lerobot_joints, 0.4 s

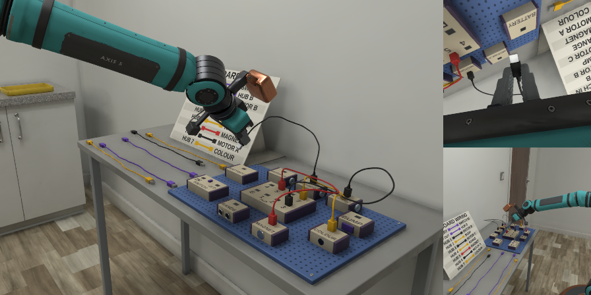R joints 46 1 110 40 37 -38, 619 -455 913, 68 -14 -72, 45 85 26, 14. Camera -285 -760 1199, 88 35 -31, 37 -93 0
{"j1.pos": 46.2, "j2.pos": 1.2, "j3.pos": 110.1, "j4.pos": 40.3, "j5.pos": 37.3, "j6.pos": -38.4, "grip.pos": 12}

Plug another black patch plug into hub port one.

{"j1.pos": 53.8, "j2.pos": -2.6, "j3.pos": 120.8, "j4.pos": 75.9, "j5.pos": 25.4, "j6.pos": -85.3, "grip.pos": 0}
